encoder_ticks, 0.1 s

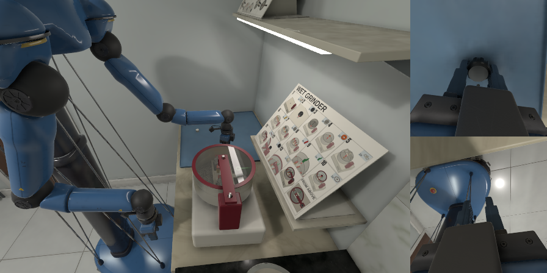R joints 0 -36 116 0 -80 0, 204 -216 -16, -1 0 -100, 0 -100 0, 26. L joints 2 24 62 0 -86 -31, 578 235 20, 0 0 -100, -49 -87 0, 38. Torso joints 731. Base. Camera 409 -620 758, 4 80 -59, 100 -8 -4
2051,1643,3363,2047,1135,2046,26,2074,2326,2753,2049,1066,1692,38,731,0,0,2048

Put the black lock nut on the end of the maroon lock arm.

2052,1643,3363,2047,1135,2045,26,2070,2321,2788,2049,1037,1696,0,732,0,0,2048
